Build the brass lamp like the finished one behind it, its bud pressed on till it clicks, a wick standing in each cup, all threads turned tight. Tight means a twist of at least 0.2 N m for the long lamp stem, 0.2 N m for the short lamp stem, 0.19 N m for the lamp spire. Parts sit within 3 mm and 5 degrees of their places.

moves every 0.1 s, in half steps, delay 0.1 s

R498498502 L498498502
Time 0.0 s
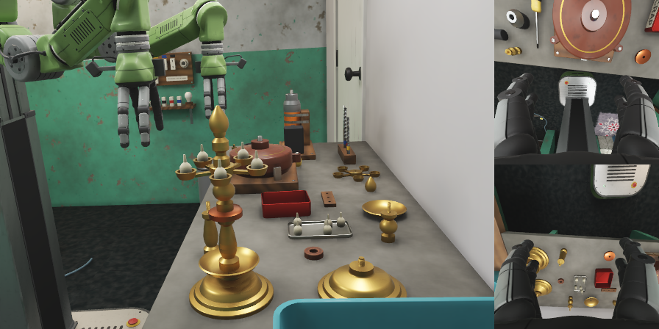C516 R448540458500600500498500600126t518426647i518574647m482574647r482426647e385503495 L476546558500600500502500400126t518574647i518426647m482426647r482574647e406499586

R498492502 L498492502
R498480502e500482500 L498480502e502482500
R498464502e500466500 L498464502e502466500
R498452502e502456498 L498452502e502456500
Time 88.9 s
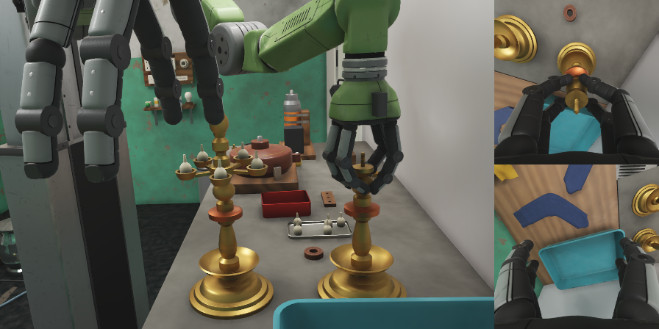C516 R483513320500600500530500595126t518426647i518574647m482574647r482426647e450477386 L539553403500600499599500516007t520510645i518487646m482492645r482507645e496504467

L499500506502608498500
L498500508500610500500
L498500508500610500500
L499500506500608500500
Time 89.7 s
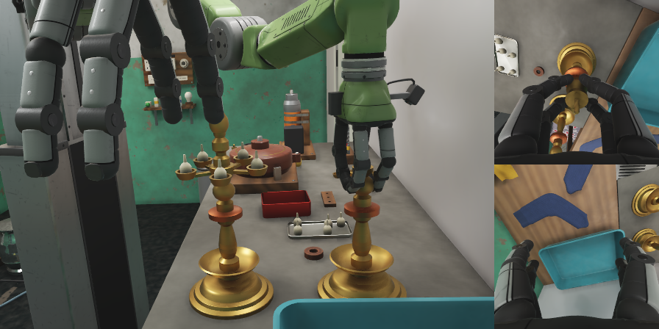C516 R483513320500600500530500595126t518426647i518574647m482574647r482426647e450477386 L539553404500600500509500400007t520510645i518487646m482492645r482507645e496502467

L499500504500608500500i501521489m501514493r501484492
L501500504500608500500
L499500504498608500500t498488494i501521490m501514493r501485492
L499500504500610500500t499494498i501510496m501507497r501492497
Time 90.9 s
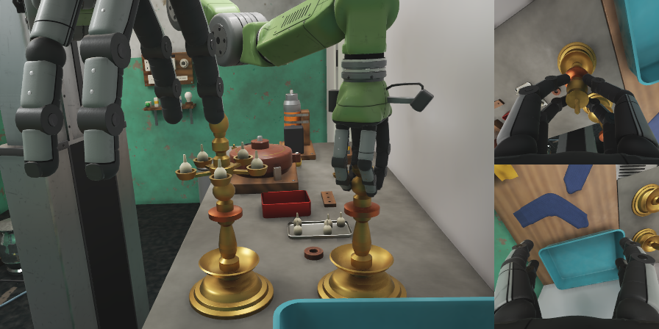C516 R483513320500600500530500595126t518426647i518574647m482574647r482426647e451477386 L539553404500600500458500409021t519518646i518481646m482485646r482514645e496500467

L500500502500392500500t499502501i500499501m500496501r500507501
L498498502500392500500i500502501r500500501
L499498504500392500500t500498500r500497500
L497498504500392500500r500497500
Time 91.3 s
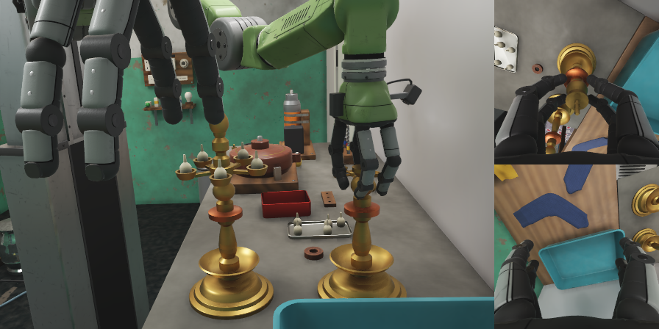C516 R483513320500600500530500595126t518426647i518574647m482574647r482426647e450477386 L539553404500600500537500407028t518522647i518478647m482478647r482524647e496502467

L497498504500392500500r500498500
L500498502500392500500
L500498502500390500500
L500498502500390500500
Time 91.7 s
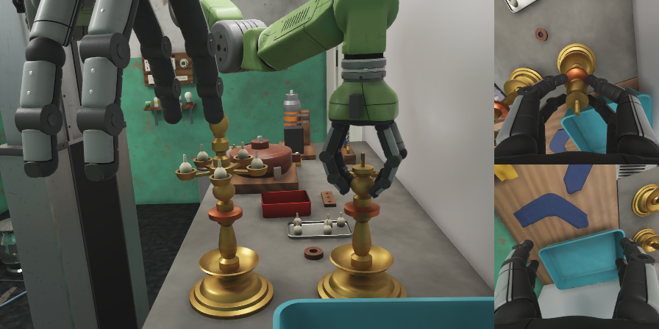C516 R483513320500600500530500595126t518426647i518574647m482574647r482426647e450477386 L539553404500600500593500464026t518521647i518479647m482479647r482521647e496503467

L498498502500392500500
L498498502500392500500
L497500504500392500500
L499498504498392500500
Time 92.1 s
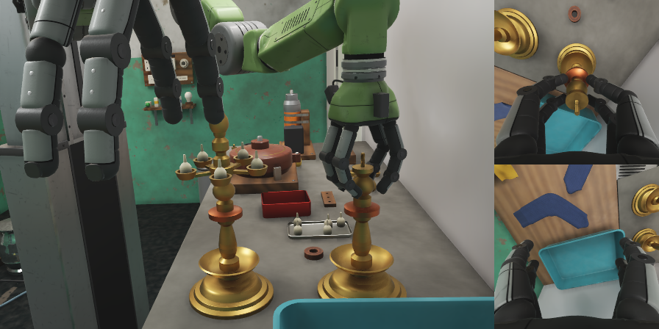C516 R483513320500600500530500595126t518426647i518574647m482574647r482426647e450477386 L539553404500600500590500544026t518521647i518479647m482479647r482521647e496504467

L499498504498392500500
L499498504500390500500
L498498502500390500500
L498498502500392500500
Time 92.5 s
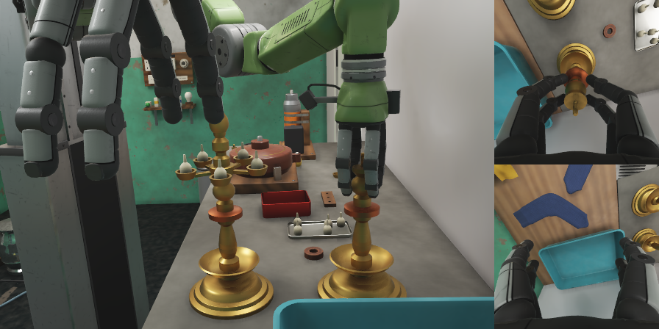C516 R483513320500600500530500595126t518426647i518574647m482574647r482426647e450477386 L539553404500600500529500596026t518521647i518479647m482479647r482521647e496505467

L499498504500392500500
L499498504498392500500
L499500504498392500500t500499500i500501500m500501500r500499500
L500498502500392500500t500495500i500506500m500505500r500495500
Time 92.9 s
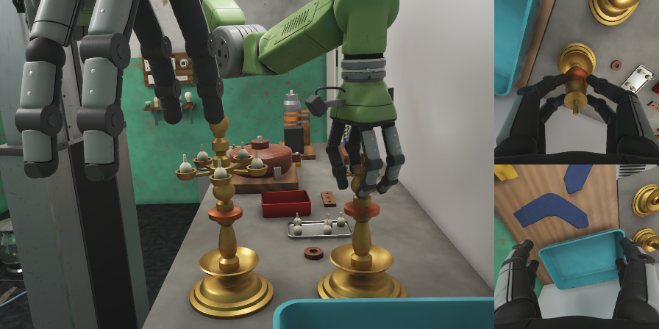C516 R483513320500600500530500595126t518426647i518574647m482574647r482426647e450477386 L539553404500600500450500587026t518521647i518479647m482479647r482521647e496506467

L498498502500392500500
L498498502500420500500t500495500i500506500m500505500r500495500
L497498504500464500500t500495500i500506500m500505500r500495500
L499498504t500495500i500503500m500505500r500495500
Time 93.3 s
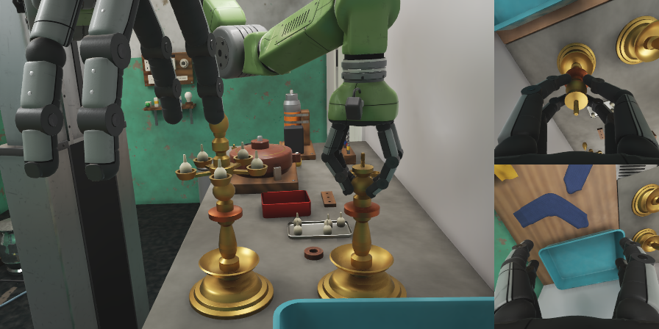C516 R483513320500600500530500595126t518426647i518574647m482574647r482426647e450477386 L539553404500600500407500538015t518516647i518484647m482483647r482516647e496506466

L499498504498500500500t500495500i500500499m500505500r500495500
Lt500498499i500504498m500502499r500498499
Lt500493496i500513494m500511495r500489495
L499500504500528500500t500488494i500520492m500517492r500484492
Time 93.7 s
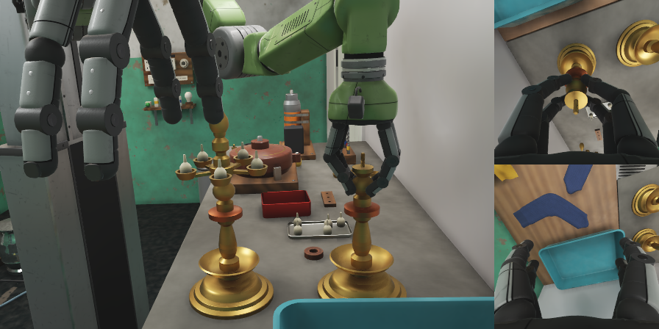C516 R483513320500600500530500595126t518426647i518574647m482574647r482426647e450477386 L539553404500600500407500537012t518514647i518485647m482486647r482513647e496506467

L499500504500572500500
L497498504500600500500
L497498504500608500500i500519492m500511495r500488495
L497498504500608500500t499488495i500522491m500514494r500487495
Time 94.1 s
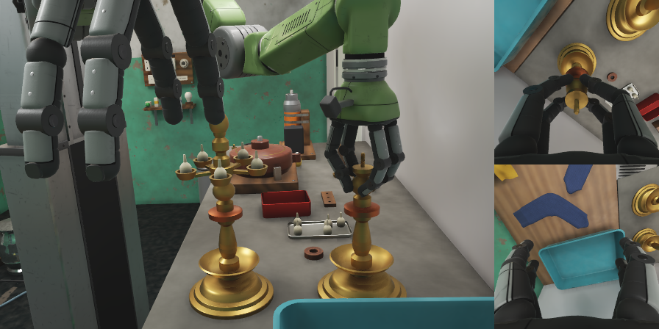C516 R483513320500600500530500595126t518426647i518574647m482574647r482426647e450477386 L539553404500600500440500580008t519511646i518487646m482491645r482509644e496506467

L495498503500610500500t499486494i500524489m500516493r500485493
L495500503500610500500i500525488m500517492r500484493
L497500504500610500500
L497500505500608500500
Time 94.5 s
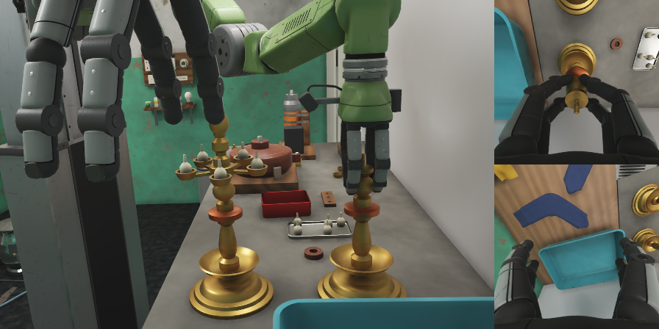C516 R483513320500600500530500595126t518426647i518574647m482574647r482426647e450477386 L539553404500600500518500598007t519510646i518488646m482491645r482509645e496505467

L497500505500608498500
L497500505500608498500
L497500505500608500500
L497500505500610500500
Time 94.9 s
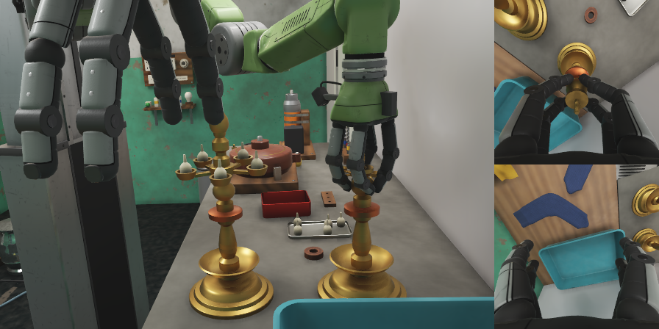C516 R483513320500600500530500595126t518426647i518574647m482574647r482426647e450477386 L539553404500600500584500554007t519510646i518488646m482491645r482508645e496504467

L497500505500610500500
L497500505500608498500
L499500506500608498500
L499500506500610500500t498486493i501524487m501515492r501484492
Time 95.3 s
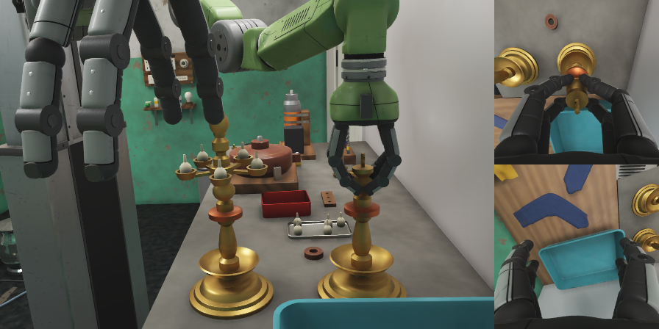C516 R483513320500600500530500595126t518426647i518574647m482574647r482426647e450477386 L539553404500600500597500475007t519511646i518488646m482492645r482509645e496503467

L499500506500608500500
L499500506500608500500i501524487m501514493r501484492
L499500504500608500500
L499500504500610500500
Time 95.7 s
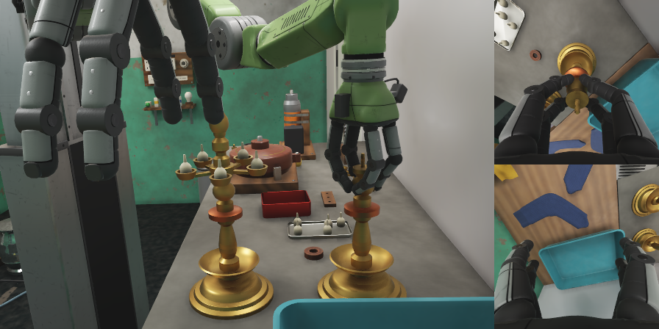C516 R483513320500600500530500595126t518426647i518574647m482574647r482426647e450477386 L539553404500600500548500412006t519511646i518488646m482492645r482508645e496502467

L499500504500610500500i501523489m501514493r501485493
L499500504500608500500
L499500504500608500500i501523488m501514493r501485492
L499500504500608500500i501523488m501514493r501485493
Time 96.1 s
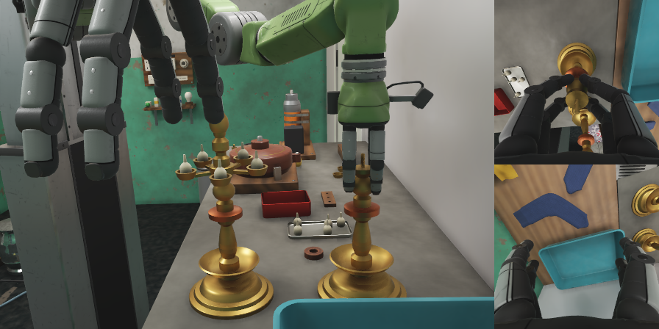C516 R483513320500600500530500595126t518426647i518574647m482574647r482426647e450477386 L539553404500600500468500405006t519511646i518488646m482492645r482508645e496500467

L499500504498608500500t499487493i501522489m501513493r501485493
L499500504498610500500t499494497i501511495m501507497r501493497
L498500502500608500500t500501500i500501500m500500501r500500501
L498500502500554500500i500499500m500499500r500501500
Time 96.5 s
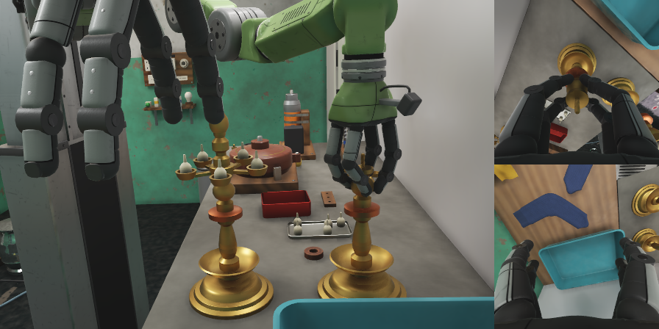C516 R483513320500600500530500595126t518426647i518574647m482574647r482426647e450477386 L539553404500600500409500458008t519511646i518488646m482492645r482509645e495498468

L498500502500466500500t500502500i500499500m500498500r500501500
L498500502500410500500t499502500i500499499m500498499r500502499
L498500502500394500500t499503500i500497500m500497500r500504500
L500498502500392500500t499510501i500490500m500488501r500513502
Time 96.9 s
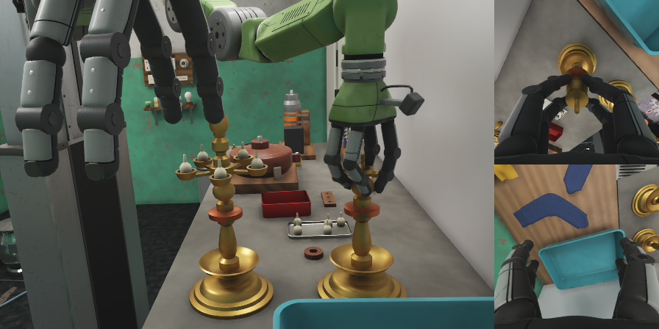C516 R483513320500600500530500595126t518426647i518574647m482574647r482426647e450477386 L539554404500600500424500436012t520514646i518485646m482489645r482510644e495498468

L500498502500392500500t499518500i500483500m500480501r500523502
L500500502500392500500t499517500i500484500m500481501r500524501
L498498502500394500500t500508500i500492500m500490501r500512501
L499496504498394500500t500501500r500502500
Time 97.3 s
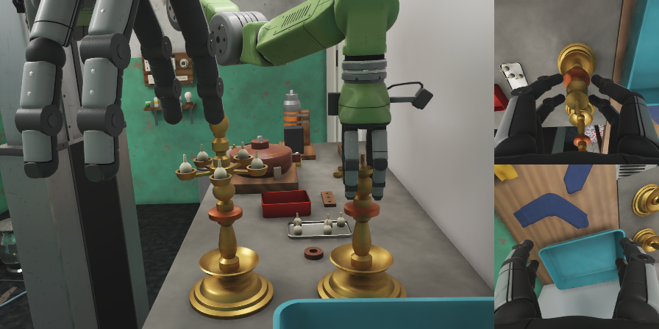C516 R483513320500600500530500595126t518426647i518574647m482574647r482426647e450477386 L539554404500600500494500400045t518531646i518470647m482471646r482531646e496500467

L499496504498394500500t500498500i500501500
L497498504500394500500m500501500r500497500
L498498502500394500500i500501500
L498498502500394500500
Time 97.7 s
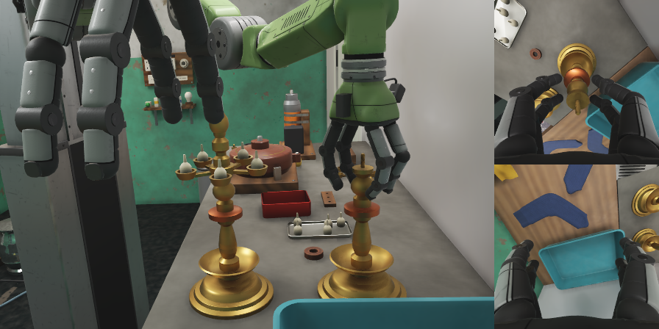C516 R483513321500600500530500595126t518426647i518574647m482574647r482426647e450477386 L539553404500600500568500427044t518530646i518470647m482470647r482530646e496502468

L500498502500396500500
L499498504500394500500
L500498502500394500500
L500498500500394500500
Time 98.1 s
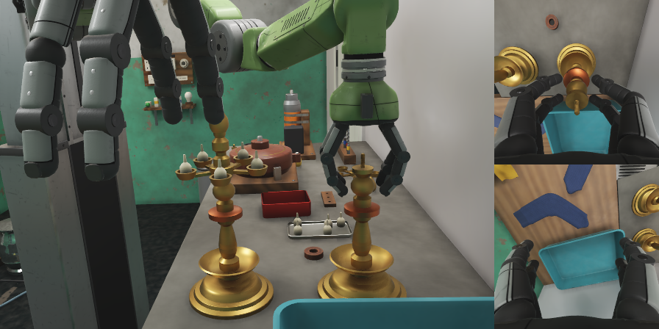C516 R483513320500600500530500595126t518426647i518574647m482574647r482426647e450477386 L539553404500600500600500498044t518530646i518470647m482470647r482530647e496503467

L500498498500394500500
L505498497500394500500
L509498498500394500500
L512498502498394500500
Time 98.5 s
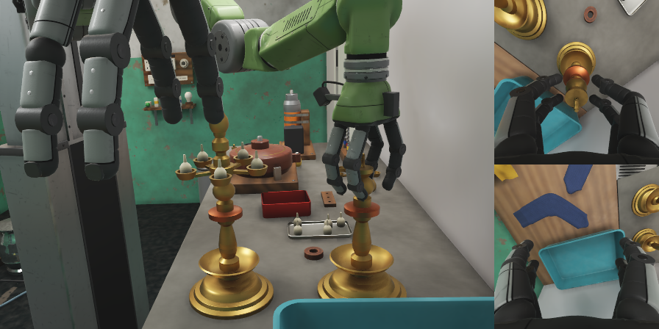C516 R483513320500600500530500595126t518426647i518574647m482574647r482426647e450477386 L540553403500600500571499570044t518530646i518470647m482470647r482530647e496503466

L511498506498394500500
L510498512500394500500
L509498516500394500500m500501500
L505496517498394500500t500496500i500504500m500504500r500496500
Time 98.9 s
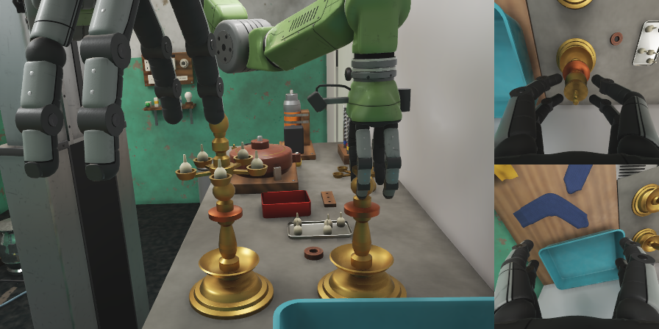C516 R483513320500600500530500595126t518426647i518574647m482574647r482426647e450477386 L543553404500600500500500600044t518530646i518470647m482470647r482530647e498503466

L496498518498394500500
L493500515500422500500t500499500m500503499
L494498507500466500500t500494498i500511497m500511497r500489497
Lt500498500i500504499m500505499r500496499
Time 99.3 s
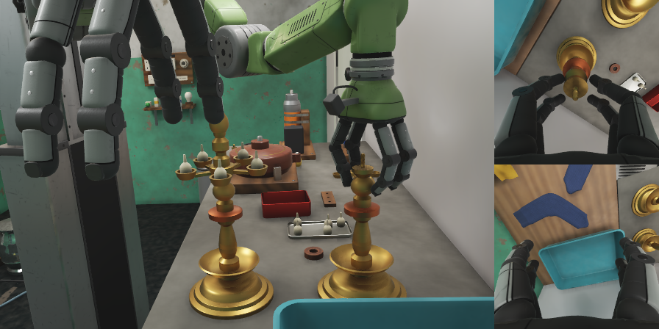C516 R483513320500600500530500595126t518426647i518574647m482574647r482426647e450477386 L543553407500600500439500579037t518527646i518474647m482474646r482526646e497505468

L500498502t500492498i500512497m500512497r500489497
Lt500503502i500498501m500497502r500503502
Lt500498501m500501502r500499502
L497498504500500500500t500503501m500500502r500499502
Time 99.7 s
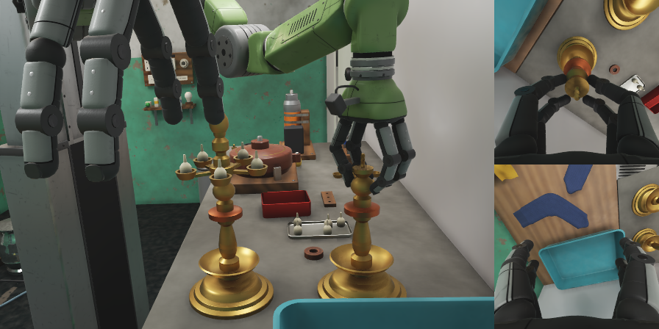C516 R483513320500600500530500595126t518426647i518574647m482574647r482426647e450477386 L543553407500600500439500579030t518524646i518477646m482481645r482519645e497505468

Lm500504500
Lm500505500r500495500
Lm500505500r500495500
Lm500504500r500495500
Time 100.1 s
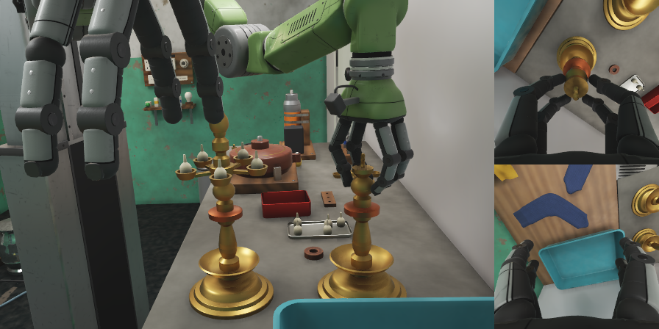C516 R483513320500600500530500595126t518426647i518574647m482574647r482426647e450477386 L543553407500600500439500579034t518525646i518475647m482484646r482517647e497505468

Lm500505500r500495500
Lm500505500r500495500
Lm500505500r500495500
Lm500505500r500495500
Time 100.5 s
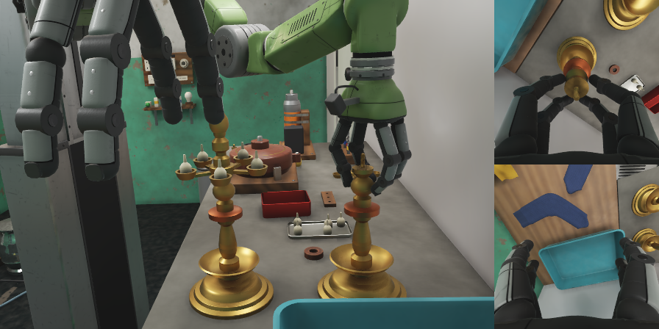C516 R483513320500600500530500595126t518426647i518574647m482574647r482426647e450477386 L543553407500600500439500579034t518526646i518475647m482489647r482511647e497505468

Lm500505500r500495500
Li500501500m500501500r500499500
Lt500479493i500530488m500527484r500473484
Lt500498500i500503500m500503500r500497499
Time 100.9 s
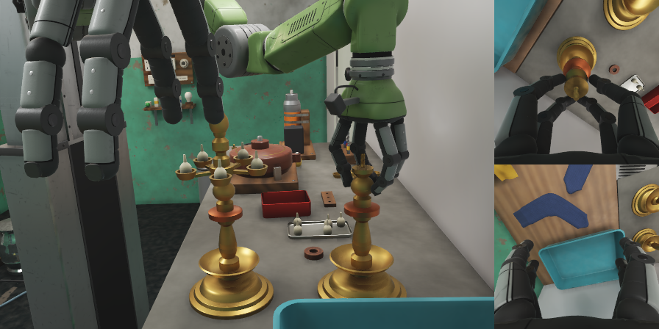C516 R483513320500600500530500595126t518426647i518574647m482574647r482426647e450477386 L543553407500600500439500579033t518525646i518476647m482493647r482507647e497505468

Lt500500501i500502499m500502499r500497499
Lt500482493i500529487m500527483r500472483
Lt500464479i500550466m500546458r500453458
Lt500456470i500557451m500552442r500448441
L500498500500524500500r500449442
L503498496500558500500i500557452r500448443
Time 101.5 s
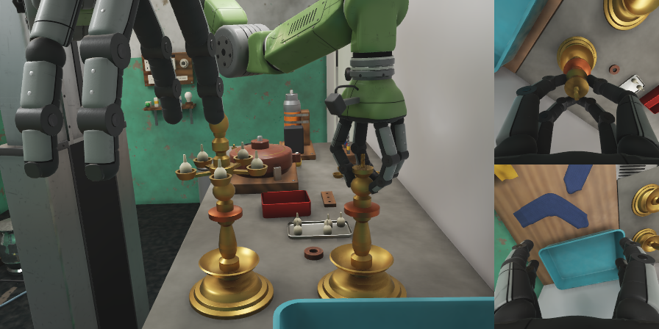C516 R483513320500600500530500595126t518426647i518574647m482574647r482426647e450477386 L543553407500600500440500580023t518519645i518480645m482496645r482504645e497505468

L504498493500580500500m500552444
L502498490500588500500
L498498489500588500500
L496498489500586500500
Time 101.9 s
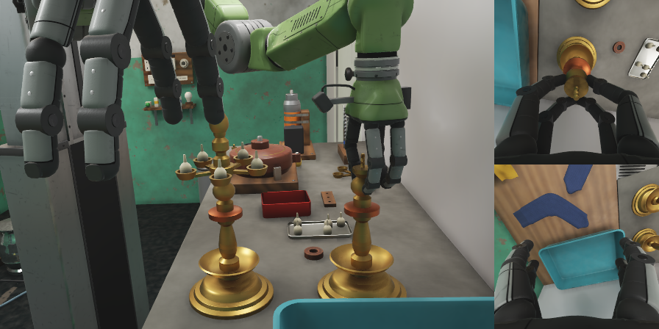C516 R483513320500600500530500595126t518426647i518574647m482574647r482426647e450477386 L544553404500600500495500600023t518519645i518479645m482496645r482504645e498503466

L495498493500572500500
L495498497500548500500
L494498499500534500500
L494498499500530500500
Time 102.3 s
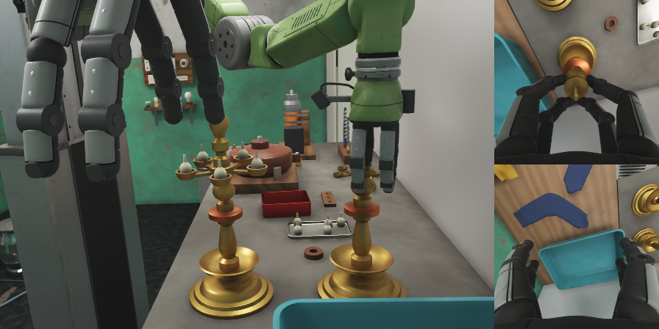C516 R483513320500600500530500595126t518426647i518574647m482574647r482426647e450477386 L543553402500600500541500591023t518519645i518480645m482496645r482504645e499502465

L494498499500528500500
L494498499500528500500
L492498498500544500500
L491498496500566500500
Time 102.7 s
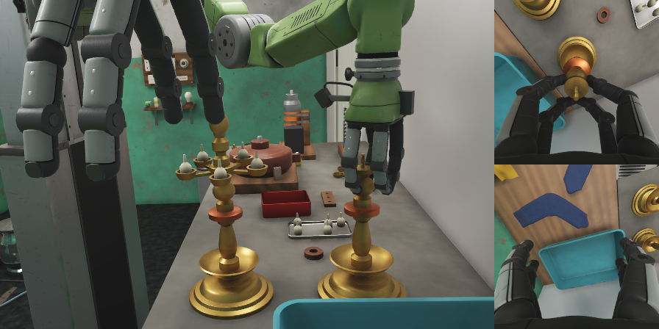C516 R483513320500600500530500595126t518426647i518574647m482574647r482426647e450477386 L543553401500600500561500579023t518519645i518480645m482496645r482504645e499501464

L488500498500566500500
L490500500500548498500
L491500502500534498500
L491502502500528500500
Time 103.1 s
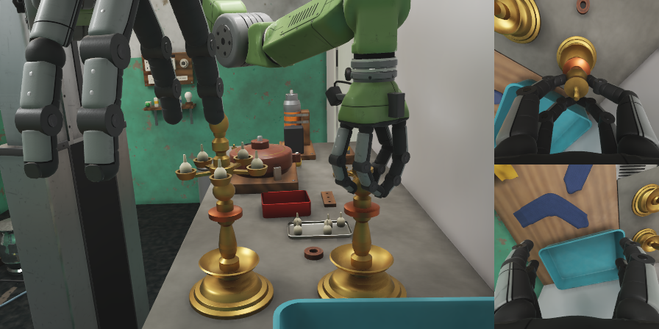C516 R483513320500600500530500595126t518426647i518574647m482574647r482426647e450477386 L541553400500600500589500546023t518519645i518480645m482496645r482504645e498500464

L491502502500528500500
L491504504502528500500
L491504504502528500500
L491506504500528500500
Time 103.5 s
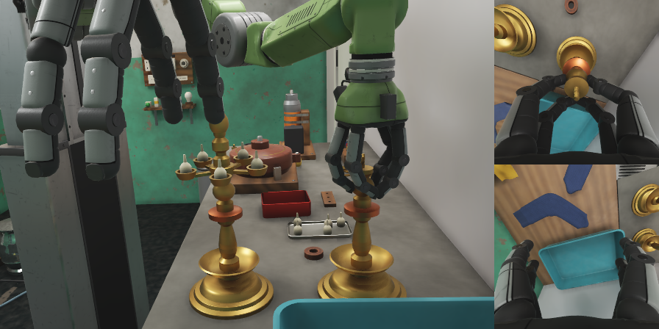C516 R483513320500600500530500595126t518426647i518574647m482574647r482426647e450477386 L541553399500600500597500526023t518519645i518480645m482496645r482504645e497500464

L491506506500528500500
L491506506500528500500
L491508506500528500500
L491510506500528500500
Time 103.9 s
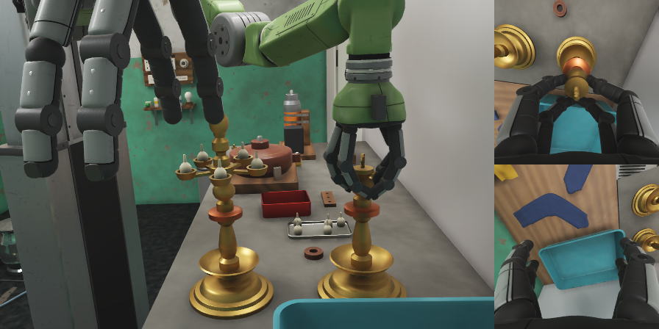C516 R483513320500600500530500595126t518426647i518574647m482574647r482426647e450477386 L540553399500600500600500504023t518519645i518480645m482496645r482504645e497500464

L488510508500544500500
L484512511500566500500
L484514511500568500500
L487514512500554500500
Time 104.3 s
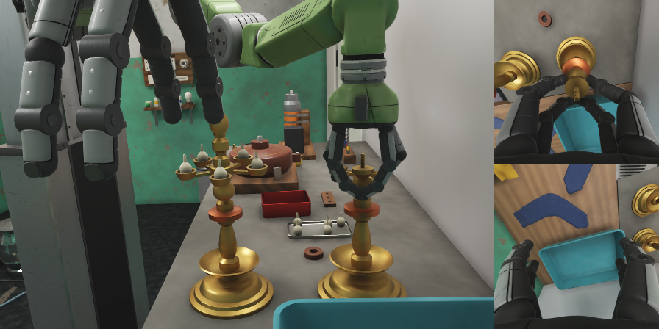C516 R483513320500600500530500595126t518426647i518574647m482574647r482426647e450477386 L538553399501600500594499465023t518519645i518480645m482496645r482504645e496501464

L489512512502544502500
L489512512502540502500
L492512511500532500500
L494512511500520500500
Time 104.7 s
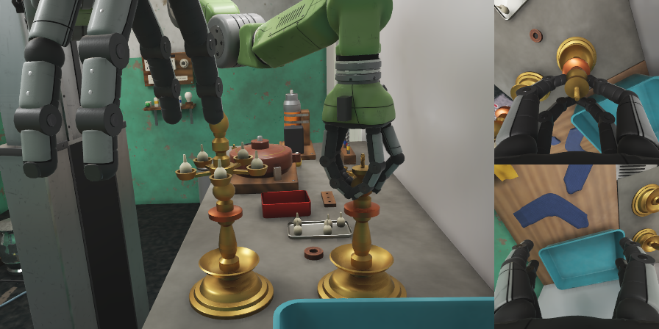C516 R483513320500600500530500595126t518426647i518574647m482574647r482426647e450477386 L536553400501600500577499436023t518519645i518480645m482496645r482504645e495501465

L494512511500512502500
L494512509500512502500
L494512509500512502500
L494512509500512502500
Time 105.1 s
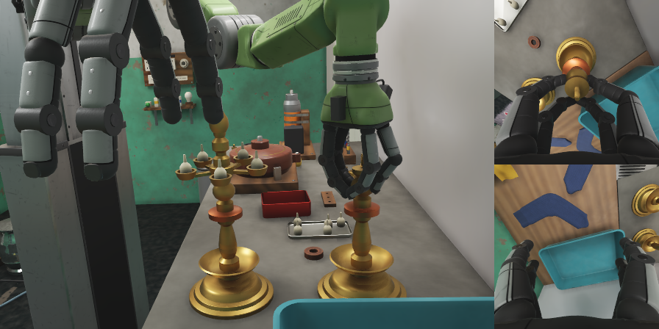C516 R483513320500600500530500595126t518426647i518574647m482574647r482426647e450477386 L536554401501600500569499427023t518519645i518480645m482496645r482504645e494501466

L494512511502518502500
L493512513502528502500
L493512513500536502500
L493512515500538502500
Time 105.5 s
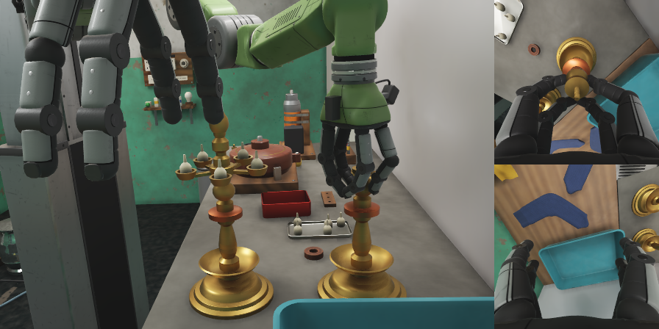C516 R483513320500600500530500595126t518426647i518574647m482574647r482426647e450477386 L535554401501600500555499416023t518519645i518480645m482496645r482504645e494501466

L493512515500538502500
L493512513502538502500
L495512513502532502500
L496512511500522502500
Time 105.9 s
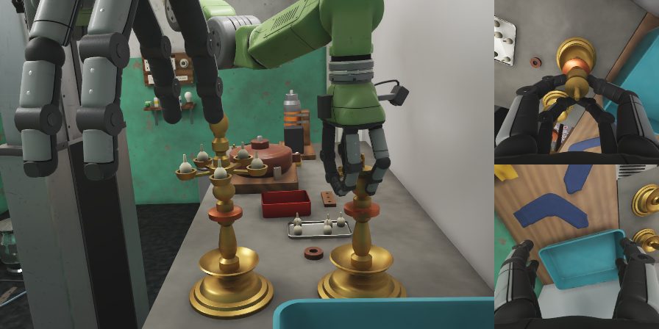C516 R483513321500600500530500595126t518426647i518574647m482574647r482426647e450477386 L535554402501600500528500404023t519519645i518480645m482496645r482504645e493501467

L496512511500514502500
L496512509502512502500
L496512509502512502500
L496512509502512502500
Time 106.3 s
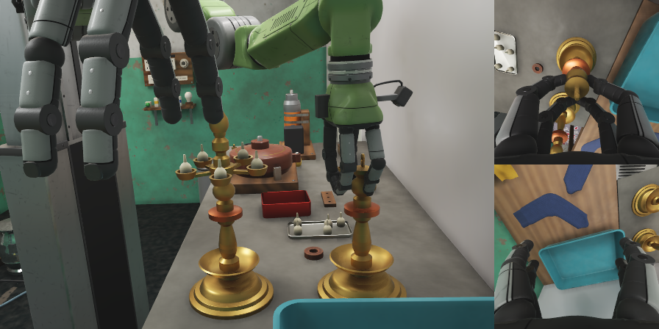C516 R483513320500600500530500595126t518426647i518574647m482574647r482426647e451477386 L535554403501600500516500401023t519519644i518480645m482496645r482504645e493501468

L496512511500518502500
L495512513500530502500
L497512514502536502500
L497512514502538502500
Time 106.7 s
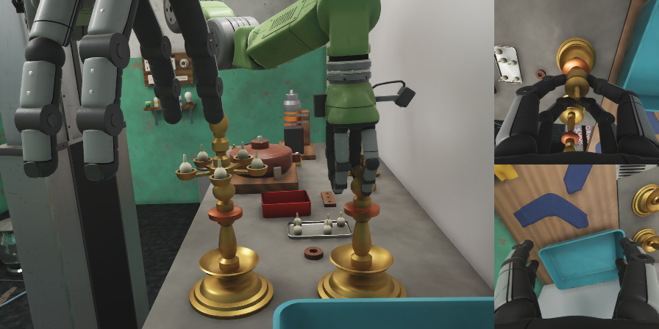C516 R483513320500600500530500595126t518426647i518574647m482574647r482426647e451477386 L535554404501600499498499400023t519519644i518480645m482496645r482504645e492502469

L497512514502532502500
L498512512502522502500
L498512510502514502500
L498512510502512502500
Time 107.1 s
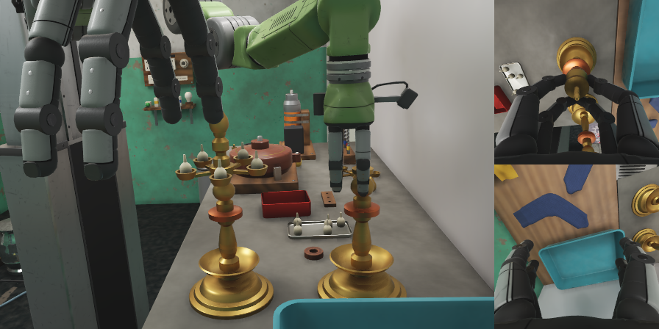C516 R483513320500600500530500595126t518426647i518574647m482574647r482426647e451477386 L535554405501600499477500403023t519519644i518480645m482496645r482504645e492501470

L498512510502512502500
L498512510502512502500
L498512510502514502500
L498512510502514502500
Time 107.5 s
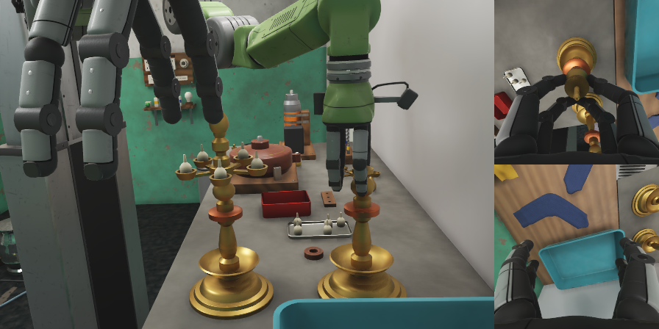C516 R483513320500600500530500595126t518426647i518574647m482574647r482426647e451477386 L535554405501600499468500405023t519519644i518480645m482496645r482504645e492501470

L498512510502514502500
L498512510502514502500
L500498502500496500500
hold
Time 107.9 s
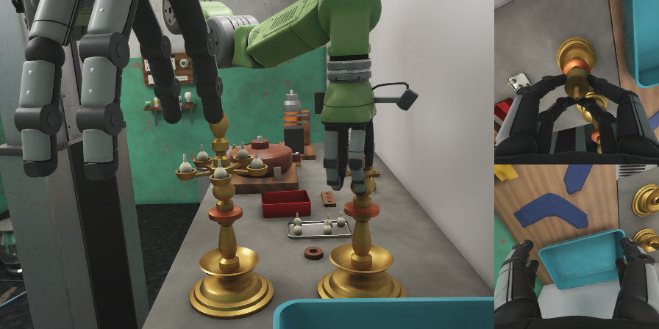C516 R483513320500600500530500595126t518426647i518574647m482574647r482426647e451477386 L535554406501600499460500409023t519519645i518480645m482496645r482504645e492501470

L500500502
hold
hold
L499504506500504502500
L498508508502508502500
